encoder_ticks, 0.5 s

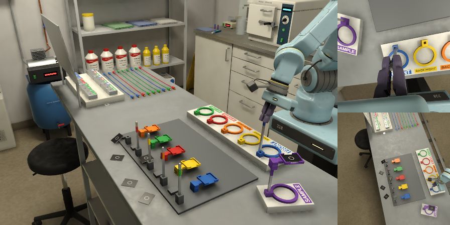R joints -71 25 -67 133 48 26 134, 458 96 175, 38 0 -93, 1 -100 1, 5. Torso joints 578. Base. Camera 1141 680 612, -45 -78 -44, -87 50 -1
1240,2329,1288,3561,2597,2348,3578,5,578,0,0,2048

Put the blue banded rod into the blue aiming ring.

1263,2332,1319,3566,2632,2333,3562,0,578,0,0,2048
